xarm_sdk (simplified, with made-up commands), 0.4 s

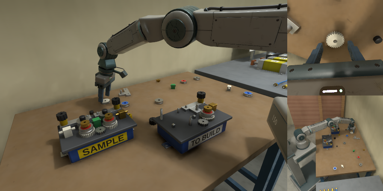R 808 -183 32, 24 3 -97, -13 99 0, 60. Base. Camera 345 397 359, 36 -83 -42, -92 -38 -5
arm.set_servo_cartesian([808.2, -183.0, 32.0, 179.9, 13.7, -172.4])
arm.set_gripper_position(462)
base.move(0.0, 0.0, 0.0)

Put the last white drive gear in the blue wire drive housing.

arm.set_servo_cartesian([808.2, -183.2, 25.6, 180.0, 13.8, -172.4])
base.move(0.1, 0.0, 0.0)
